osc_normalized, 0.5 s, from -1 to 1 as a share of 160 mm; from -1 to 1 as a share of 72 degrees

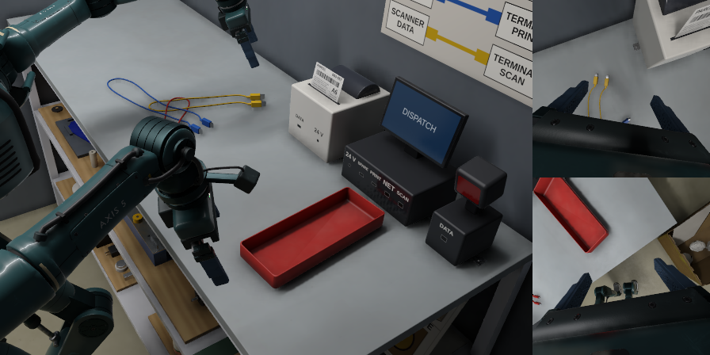R 454 -272 191, 28 14 -95, -1 -99 -15, 110. L 615 383 193, 38 3 -92, -13 -99 -9, 110. Base. Camera 409 -850 754, 16 78 -61, 98 -18 3

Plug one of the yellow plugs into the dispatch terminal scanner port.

[0.000, 0.000, 0.000, 0.000, 0.000, 0.000, -1.00, -0.116, 0.154, 0.001, 0.035, 0.054, 0.035, -1.00, 0.000, 0.000, 0.000]
